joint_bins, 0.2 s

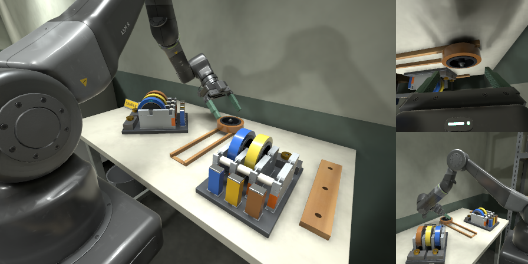R joints -16 65 66 -40 81 -40, 641 -34 72, -20 -71 -67, 96 -27 0, 110. Torso joints 463. Base. Camera 21 -290 331, 75 47 -46, 54 -84 1

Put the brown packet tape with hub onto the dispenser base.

129 130 128 127 126 129 255 128 128 128 128
